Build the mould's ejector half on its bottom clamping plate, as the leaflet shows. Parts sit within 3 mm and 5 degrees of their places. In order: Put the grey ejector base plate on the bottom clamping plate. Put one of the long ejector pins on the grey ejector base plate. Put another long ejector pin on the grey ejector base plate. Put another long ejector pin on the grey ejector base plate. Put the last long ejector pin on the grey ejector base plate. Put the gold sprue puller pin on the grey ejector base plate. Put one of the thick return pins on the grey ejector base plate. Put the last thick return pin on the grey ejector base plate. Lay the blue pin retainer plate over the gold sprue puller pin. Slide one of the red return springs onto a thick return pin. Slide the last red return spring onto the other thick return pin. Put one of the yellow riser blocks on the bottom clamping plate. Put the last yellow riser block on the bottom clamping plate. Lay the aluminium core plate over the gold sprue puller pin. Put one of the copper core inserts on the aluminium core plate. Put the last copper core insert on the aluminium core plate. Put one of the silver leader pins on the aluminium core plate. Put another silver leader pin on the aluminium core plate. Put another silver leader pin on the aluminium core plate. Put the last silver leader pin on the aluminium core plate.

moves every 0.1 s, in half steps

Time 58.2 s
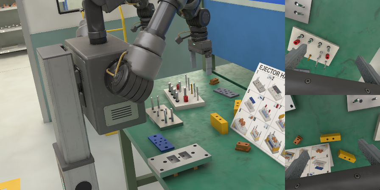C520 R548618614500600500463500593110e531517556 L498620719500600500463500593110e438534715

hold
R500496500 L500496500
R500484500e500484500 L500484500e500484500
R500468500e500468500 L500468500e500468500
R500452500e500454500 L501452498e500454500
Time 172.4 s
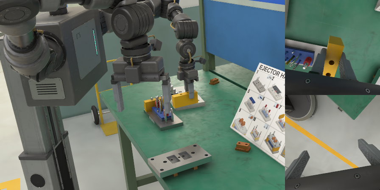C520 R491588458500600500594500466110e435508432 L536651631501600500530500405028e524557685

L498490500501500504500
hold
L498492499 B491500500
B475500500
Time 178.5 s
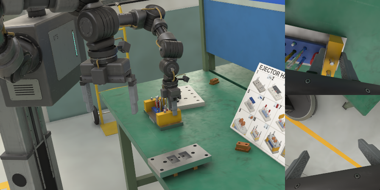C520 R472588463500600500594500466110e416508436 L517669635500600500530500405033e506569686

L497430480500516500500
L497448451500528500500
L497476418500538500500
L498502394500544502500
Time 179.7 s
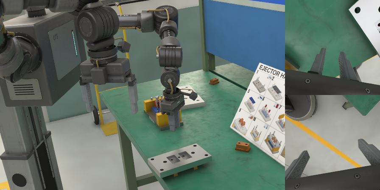C520 R472588463500600500594500466110e416508436 L515665581500600501443501418030e518566633

L495514382498558500500
L495512382500556500497
L497514384500556498500
L498512396500550498500
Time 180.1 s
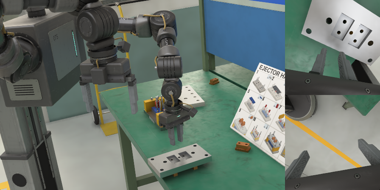C520 R472588463500600500594500466110e416508436 L514668558500600501416500446027e513568610

L497510418498540500500
L498506449500524500500
L499502478
L499500496500504498500
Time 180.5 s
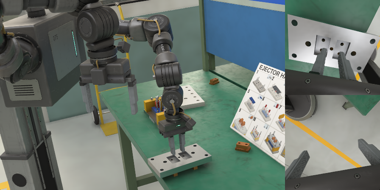C520 R471588462500600500594500466110e416508436 L513669545500600501407500463027e508569597

hold
L500500502498500500500
hold
L502502500
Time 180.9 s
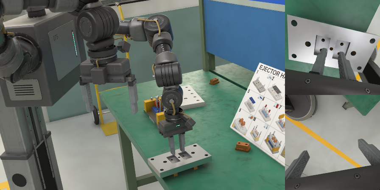C520 R472588463500600500594500466110e416508436 L514669546500600500407500463027e509569598

L504514499
L506530501500498500500
L504538501
L504534501
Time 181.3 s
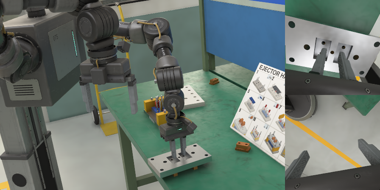C520 R471588463500600500594500466110e416508436 L514673546500600500407500463027e508572597

L500520500
L500508500
hold
L500500500500500500481
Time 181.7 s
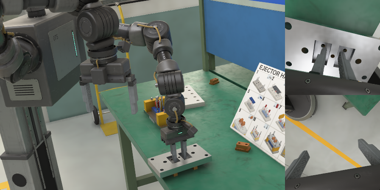C520 R471588463500600500594500466110e416508436 L515677546500600500407500462027e507574597

hold
hold
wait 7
L502500501
hold
